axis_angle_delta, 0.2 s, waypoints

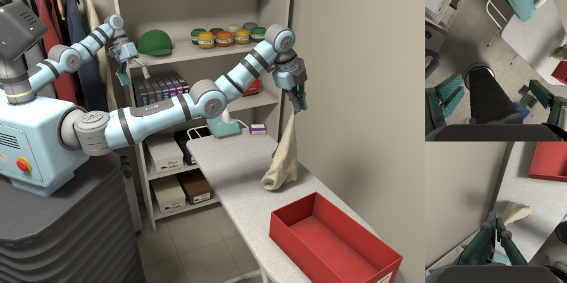R 430 -639 1212, 33 -24 -91, -82 42 -40, 0. L 520 17 1175, -8 -34 -94, -12 -93 35, 120. Camera -481 -766 1624, 78 36 -52, 40 -92 -3

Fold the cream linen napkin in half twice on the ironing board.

right position: 0.4 -1.1 4.5; rotation: -0.69 -0.69 -0.22 6.8; gripper: 0.0
left position: 0.0 0.0 0.0
